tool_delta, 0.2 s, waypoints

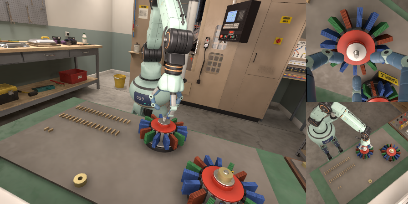R 82 261 522, 0 100 1, 94 0 -35, 53, tips 0 -34 135, 30 17 136, -30 17 136. Base. Camera 1208, 5 40 92, 99 -11 0

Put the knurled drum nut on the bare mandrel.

R500500485500500500499t500500501i500500500m500500500 B500500500
